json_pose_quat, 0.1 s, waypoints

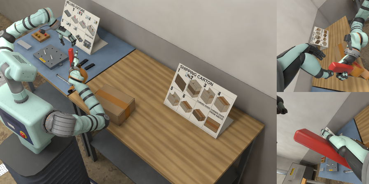R 446 182 376, 4 97 25, 95 4 -30, 0, tips 55 81 66, 18 31 65, 3 33 60. L 443 136 487, -1 -1 -100, -41 91 0, 44, tips 13 -11 105, 18 -67 106, 4 -67 105. Base. Camera -467 -1116 1643, 53 44 -73, 60 -80 -5
{"right": {"position": [0.446, 0.182, 0.376], "rotation": [0.630, -0.504, -0.352, -0.475], "gripper": 0.000, "thumb": [0.055, 0.081, 0.066], "index": [0.018, 0.031, 0.065], "middle": [0.003, 0.033, 0.060]}, "left": {"position": [0.443, 0.136, 0.487], "rotation": [0.004, 0.212, -0.977, 0.002], "gripper": 0.044, "thumb": [0.013, -0.011, 0.105], "index": [0.018, -0.067, 0.106], "middle": [0.004, -0.067, 0.105]}, "base": [0.000, 0.000, 0.000]}

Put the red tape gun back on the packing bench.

{"right": {"position": [0.445, 0.181, 0.376], "rotation": [0.626, -0.507, -0.356, -0.474], "thumb": [0.054, 0.080, 0.067], "index": [0.018, 0.033, 0.059], "middle": [0.004, 0.036, 0.053]}, "left": {"position": [0.443, 0.134, 0.487], "rotation": [0.003, 0.220, -0.975, 0.003], "gripper": 0.043}, "base": [0.003, -0.082, -0.017]}
